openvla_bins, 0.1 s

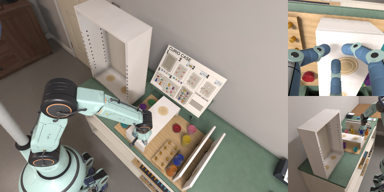R -12 234 953, -5 50 86, -38 -81 45, 23, tips 0 -20 146, 17 10 147, -17 10 147. Base. Camera 1071, 7 -57 -82

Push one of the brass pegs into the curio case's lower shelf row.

135 134 125 131 139 145 42 128 128 128 128 128 128 128 128 128 128 128 128
